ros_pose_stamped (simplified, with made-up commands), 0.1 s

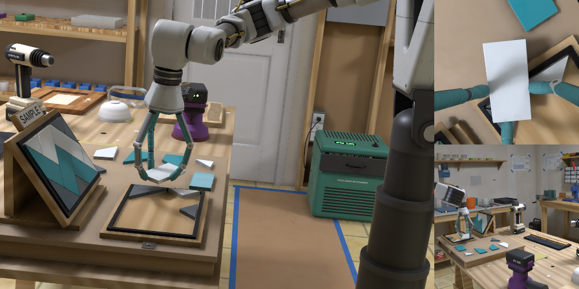R 522 -106 100, 6 -5 -100, -36 93 -7, 53, tips 0 -31 199, 33 19 199, -26 16 199. Base. Camera 450 1139 534, -4 -96 -28, -100 2 9
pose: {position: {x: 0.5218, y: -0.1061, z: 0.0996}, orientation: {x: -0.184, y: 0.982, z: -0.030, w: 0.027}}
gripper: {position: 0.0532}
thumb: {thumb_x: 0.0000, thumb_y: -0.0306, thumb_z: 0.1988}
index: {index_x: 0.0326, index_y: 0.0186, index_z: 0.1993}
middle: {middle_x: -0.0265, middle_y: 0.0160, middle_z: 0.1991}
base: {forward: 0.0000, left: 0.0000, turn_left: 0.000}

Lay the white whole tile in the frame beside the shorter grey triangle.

pose: {position: {x: 0.5291, y: -0.0556, z: 0.0976}, orientation: {x: -0.080, y: 0.995, z: -0.044, w: 0.045}}
gripper: {position: 0.0385}
thumb: {thumb_x: 0.0000, thumb_y: -0.0229, thumb_z: 0.1971}
index: {index_x: 0.0190, index_y: 0.0099, index_z: 0.1963}
middle: {middle_x: -0.0159, middle_y: 0.0122, middle_z: 0.1971}
base: {forward: 0.0001, left: -0.0002, turn_left: 0.000}
